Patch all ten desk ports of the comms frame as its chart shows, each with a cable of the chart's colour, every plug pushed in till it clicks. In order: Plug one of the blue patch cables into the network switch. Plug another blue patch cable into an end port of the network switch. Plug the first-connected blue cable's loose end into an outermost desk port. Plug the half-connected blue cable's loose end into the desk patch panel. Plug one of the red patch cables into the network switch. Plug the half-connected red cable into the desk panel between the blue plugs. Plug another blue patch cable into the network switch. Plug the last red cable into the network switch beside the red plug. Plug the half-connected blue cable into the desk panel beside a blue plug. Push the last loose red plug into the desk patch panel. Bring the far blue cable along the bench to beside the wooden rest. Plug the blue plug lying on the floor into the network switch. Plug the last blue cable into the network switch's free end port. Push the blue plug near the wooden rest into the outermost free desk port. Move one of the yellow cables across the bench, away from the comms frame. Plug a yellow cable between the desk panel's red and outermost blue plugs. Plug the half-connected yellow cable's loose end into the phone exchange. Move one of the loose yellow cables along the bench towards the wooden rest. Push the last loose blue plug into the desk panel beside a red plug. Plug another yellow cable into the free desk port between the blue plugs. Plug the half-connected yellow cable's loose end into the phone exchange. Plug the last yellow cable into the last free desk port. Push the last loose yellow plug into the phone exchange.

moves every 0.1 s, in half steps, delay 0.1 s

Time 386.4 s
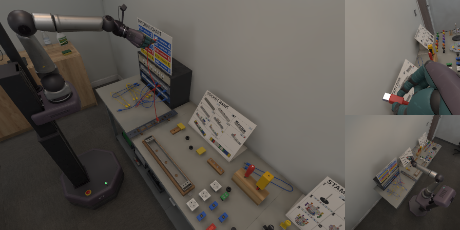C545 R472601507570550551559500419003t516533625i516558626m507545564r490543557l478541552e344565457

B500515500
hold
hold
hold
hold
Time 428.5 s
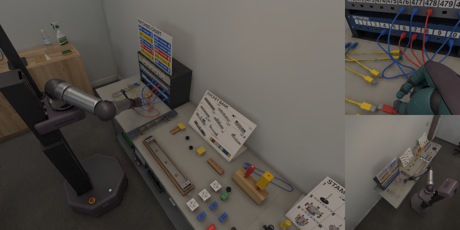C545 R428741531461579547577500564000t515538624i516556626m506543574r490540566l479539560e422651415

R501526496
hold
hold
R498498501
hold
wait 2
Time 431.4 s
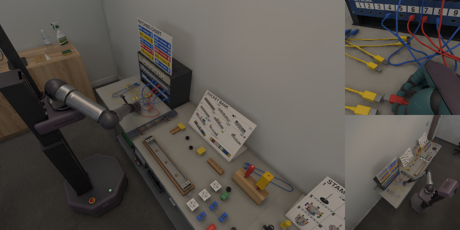C545 R423756536461579547576500564003t516533625i516559627m506543574r490540566l479539560e421669418

Rt501516494i503484493m500500497l501500497
Rm500500497r500500497l501501497
Rt500516495m500500497r500500497
Rm500500497r500500497l501501498
Rm500500497r500500497l500500498
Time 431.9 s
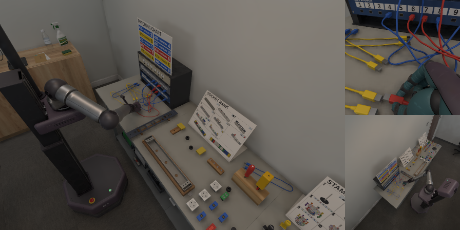C545 R423756536461579547576500565002t516534624i517557626m507544570r490540562l479540556e421670418

hold
Rm500500497r500501497l500500498
hold
R503492495m500500497r500501498l500501498
R511478486
R519452474t501514495i502487495m500501498r499501498l500501498
R529428462500502500500t501509497i500491497
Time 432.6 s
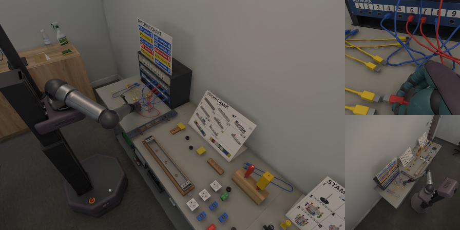C545 R424754535461579547576500564002t515534624i517557626m507544564r490541557l478541552e421668418

R529404462500506500500t501507498i500493498r500502499l500501500
R523386472500510500500m500500501r500501501
R509374487500516500500
R497368503500520500500t501508498i501491497l501499501e485404484
R489376518500526500500i501492497e486432489
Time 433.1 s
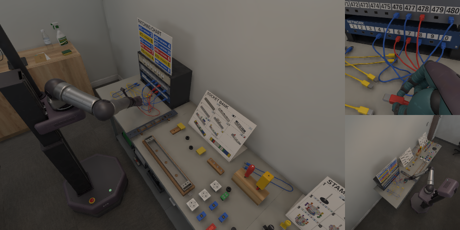C545 R429732529464579549581500559003t515533624i516558626m507545564r490543557l478542552e421647413

R488388531500534500500t502509498i502490497
R489416541500540500500t502511497i502489497m500500499r500500499l500501499
R496444549500542500500t502513496i502488496
R499470554500544500500t501514496i502486495
R502488558500544500500t501515495i502485494e539570570
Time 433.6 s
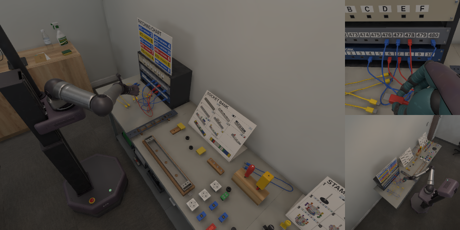C545 R428713537478580557593500536002t516534624i516558626m507545563r490543557l478542551e420639413

R502498558499546498500t501514496i502486495r500501499
R505502559499546498500t502515495i503485494
R505502559499546498500t502516495
R505504559500546500500
R503504560500546500500e523542620
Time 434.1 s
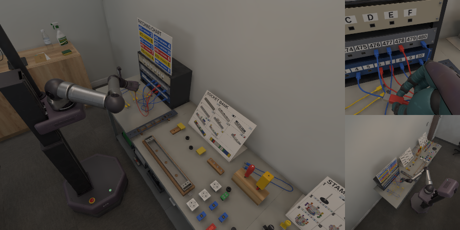C545 R430712550498580560600500502002t516534624i517557626m507545563r490543556l478542551e429652432

R505504559500546500500e514540625
R505504561499546498500t501513496i501486495m500501499e507536625
R505504561498544499500t501512496i501488496e498528630
R503504562498544499500t501507498i501493498e490530628
R503502562498546501500m500499501r500500501
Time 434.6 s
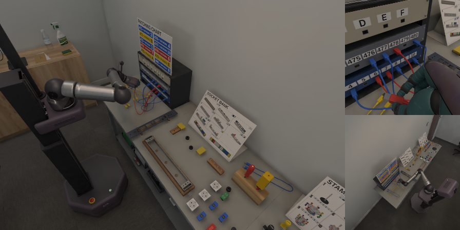C545 R433713563518580557595500469003t516534624i516558626m507546562r490543556l478542551e431660458

R505504559500546500500r500499501
R505502561500546500500i501492497m500499502l501499501
R507504560500544500500
R506502563500544500500
R507506560500544500500
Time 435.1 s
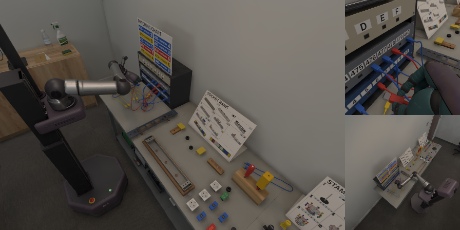C545 R435714576536581547579500439003t516534624i516558626m507544564r490542557l479541552e426665484

R509504560499542498500
R512506555500540500500
R513506552500534500500
R518510547500530500500
R524512545500522500500t501508498i501491498
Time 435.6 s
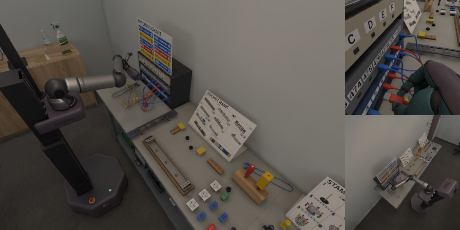C545 R438716589548581534558500418003t516534624i516558626m507544565r490542557l479541552e415666506

R528512538500516500500t501507498i501492498
R527510528t501509497i502490497
R519506515t501510497i502489496m500501499l500501499
Rt501509498i502490497r500501499
Rt501507498i501492498
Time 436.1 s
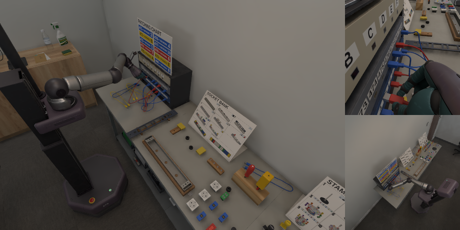C545 R443719596551581529550500413003t516534624i516558626m507545564r490542557l478542551e406666517

R499498498501500498500r499500500l500500501
Rm500499501l500499501
Ri501492497
hold
hold
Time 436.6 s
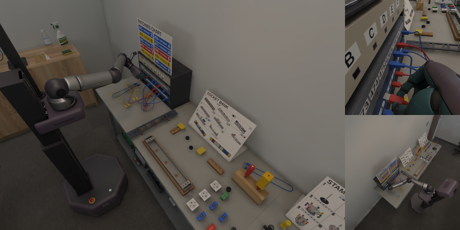C545 R443719596552580529550499413003t516533624i516558626m507544565r489542557l478541552e405666517

R501496496
hold
R503496495
R501498496
hold
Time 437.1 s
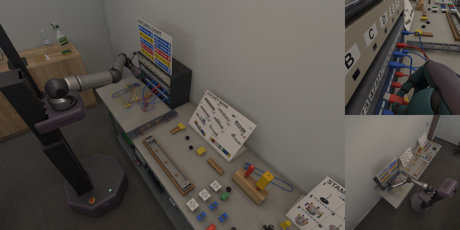C545 R444719596552580529550499413003t516533624i516558626m507544565r489542557l478541552e406666517

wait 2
R506498500500496506500e501504498
R514498504500494513500
R517498508
R514498506
R510498505501498502500
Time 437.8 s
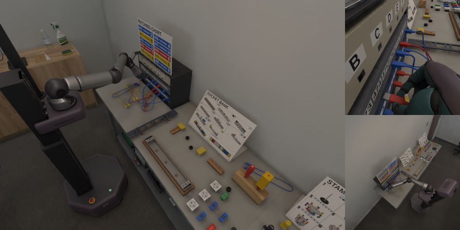C545 R445719597547583530552502415003t516533624i516558626m507544565r489542557l478541552e406666516

R509498504
R505496503
hold
hold
hold
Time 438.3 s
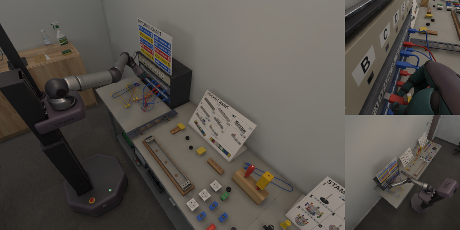C545 R447719598546583531553502415003t517533624i516558626m507544565r489542557l478541552e405666517

Rt500510497i501491497r500500501
Rt501514495i502486495
Rt501516495i503484494m500500499r500500499
R501496498r500501499l500501499
R502496499m500501498
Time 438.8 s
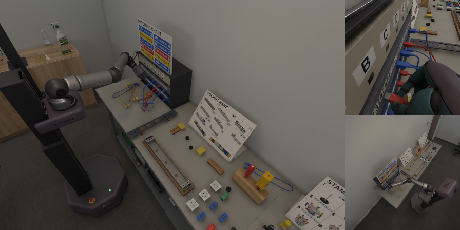C545 R447719598546583531553502415002t516534624i516558626m507544564r489542557l478541552e405666517

R505498503r500501499
R506498505
R508498506t502518494i503481493
R510498507t503521492i504477490
R511500509t503524490i504474488
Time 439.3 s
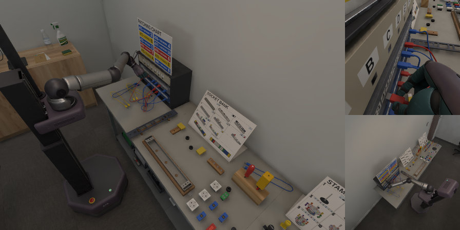C545 R448719599546583530552502415002t516535624i516558626m507545563r490543556l478542551e404665518

R509500510t504526489i506471486
R509500510t505528487i506468484
R512500511t505529486i506467482
R512500513i507467483
R514500513t506528487
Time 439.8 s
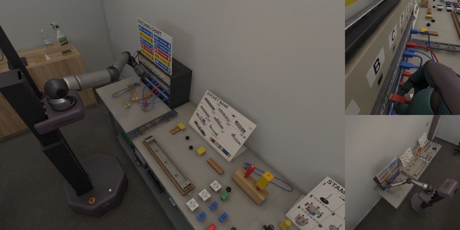C545 R449719600546584530552502415000t514537623i516559626m507545563r490543556l478542551e402665520

R515500514t505528487
hold
hold
hold
R502500501t505520492i505472488
